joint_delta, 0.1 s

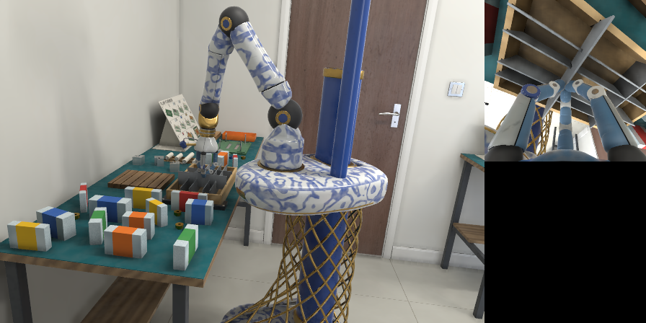R joints 40 28 -21 137 39 19 29, 233 -264 885, 5 0 -100, -57 -82 -3, 0, tips 0 -9 146, 5 4 146, -6 4 145. Torso joints 590. Base. Camera 732 1012 1342, -44 -85 -28, -89 45 5

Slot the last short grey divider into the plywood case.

R511508512499510492490519t500520487i477485480m523486482 B500500500
